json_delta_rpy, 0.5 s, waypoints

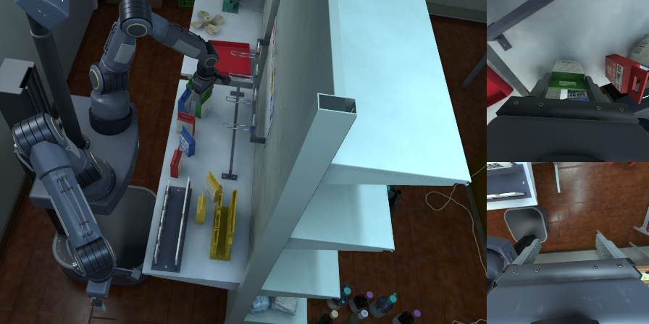R 226 -548 223, 0 0 -100, 0 -100 0, 110. L 402 263 102, 0 0 -100, -49 -87 0, 67. Base. Camera 459 -895 1436, 7 55 -83, 99 7 13

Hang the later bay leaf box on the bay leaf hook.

{"right": {"position": {"x": 0.1, "y": 0.2, "z": 0.0}, "rotation": {"roll": -0.1, "pitch": 0.0, "yaw": 0.0}}, "left": {"position": {"x": 0.1, "y": -0.1, "z": 9.3}, "rotation": {"roll": 0.2, "pitch": 0.2, "yaw": -0.1}, "grip": 0.58}, "base": {"forward": 0.0, "left": 0.1, "turn_left": 0.0}}
